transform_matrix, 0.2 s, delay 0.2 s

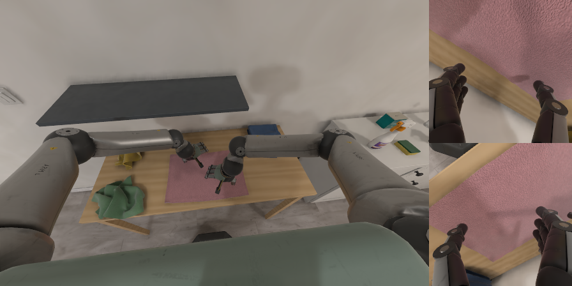R 432 -71 78, 23 13 -96, 40 89 22, 120, tips 0 -70 145, 23 68 147, 0 68 147, -23 68 146. L 601 55 63, 47 -10 -88, -39 87 -31, 120, tips 0 70 145, 23 -68 147, 0 -69 147, -23 -69 147. Base. Head -6 52. Camera 131 -9 766, 61 -6 -79, -10 -99 0
right matrix: -0.886 0.401 0.234 0.432 0.437 0.890 0.130 -0.071 -0.156 0.218 -0.963 0.078; gripper: 0.120; thumb: 0.000 -0.070 0.145; index: 0.023 0.068 0.147; middle: 0.000 0.068 0.147; ring: -0.023 0.068 0.146
left matrix: -0.791 -0.391 0.470 0.601 -0.489 0.867 -0.102 0.055 -0.367 -0.310 -0.877 0.063; gripper: 0.120; thumb: 0.000 0.070 0.145; index: 0.023 -0.068 0.147; middle: 0.000 -0.069 0.147; ring: -0.023 -0.069 0.147
base: 0.000 0.000 0.000
head: -0.105 0.908

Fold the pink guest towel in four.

right matrix: -0.940 0.187 0.285 0.406 0.213 0.975 0.062 -0.037 -0.267 0.119 -0.956 0.072; index: 0.023 0.067 0.147; middle: 0.000 0.067 0.147; ring: -0.023 0.068 0.147
left matrix: -0.839 -0.183 0.512 0.600 -0.239 0.970 -0.045 0.027 -0.488 -0.160 -0.858 0.062; middle: 0.000 -0.068 0.147; ring: -0.023 -0.068 0.147
head: -0.103 0.906
